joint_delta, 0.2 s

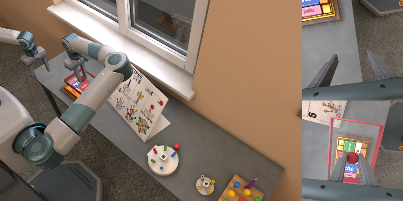R joints 102 0 -98 96 -78 81 5, 501 127 164, -1 -1 -100, -100 1 1, 28. L joints 113 78 -122 135 87 -80 -35, 400 400 98, 0 0 -100, -100 2 0, 79. Torso joints 653. Base. Camera 11 -771 1208, 47 38 -80, 64 -77 1

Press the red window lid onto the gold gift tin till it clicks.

R468429481426475480499487 L500500500500501500500500 B500500500
